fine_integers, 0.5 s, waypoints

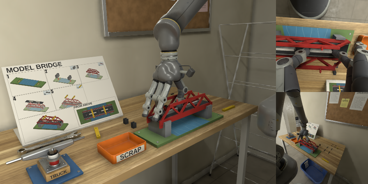R 452 172 95, -2 0 -100, 4 100 0, 67, tips 0 -50 176, 30 102 174, 0 41 178, -30 96 176. Camera -58 759 370, 73 -63 -27, -66 -75 -4
45240,17218,9480,-680,-31188,-24,6737,0,-4955,17574,3034,10247,17377,0,4112,17785,-3034,9602,17628

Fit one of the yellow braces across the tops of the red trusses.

45233,17280,13818,-667,-31165,-35,7646,0,-5204,17576,3034,11620,16422,0,4797,17764,-3034,11229,16728
